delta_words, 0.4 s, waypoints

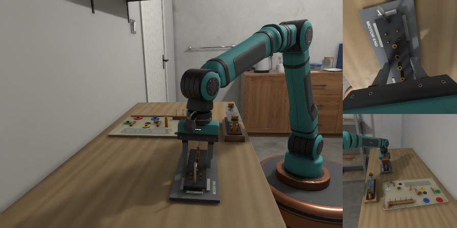R 60 325 617, -6 100 -4, -99 -5 16, 55. Camera 1160, -1 27 96, 100 5 0

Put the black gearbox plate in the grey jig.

R left 1 down 5 close 10
